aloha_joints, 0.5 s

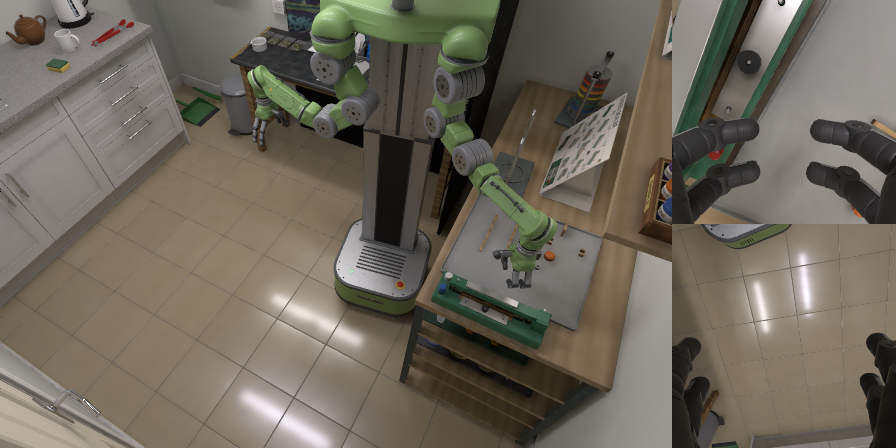R joints 101 -36 72 78 119 150 36, 21 -514 143, 0 0 -100, 95 -31 0, 126, tips 18 -74 147, 18 74 147, -18 74 147, -18 -74 147. L joints 43 -11 81 27 41 -119 15, 405 503 116, 1 0 -100, -95 -31 -1, 35, tips 19 26 131, 18 -25 131, -18 -26 131, -18 26 131. Torso joints 792. Base. Camera 1269 261 1341, -57 -23 -79, -33 94 -4
[0.757, -0.198, 1.412, 0.474, 0.708, -2.074, 0.260, 0.28, 0.019, 0.026, 0.131, 0.018, -0.025, 0.131, -0.018, -0.026, 0.131, -0.018, 0.026, 0.131, 1.757, -0.634, 1.257, 1.353, 2.072, 2.610, 0.626, 1.00, 0.018, -0.074, 0.147, 0.018, 0.074, 0.147, -0.018, 0.074, 0.147, -0.018, -0.074, 0.147, 0.792, 0.000, 0.000, 0.000]

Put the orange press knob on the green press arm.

[1.080, -0.234, 1.368, 0.442, 0.622, -1.921, 0.563, 0.35, 0.019, 0.030, 0.131, 0.018, -0.030, 0.131, -0.018, -0.030, 0.131, -0.018, 0.030, 0.131, 1.757, -0.635, 1.258, 1.354, 2.072, 2.610, 0.626, 1.00, 0.018, -0.074, 0.147, 0.018, 0.074, 0.147, -0.018, 0.074, 0.147, -0.018, -0.074, 0.147, 0.792, 0.000, 0.000, 0.000]
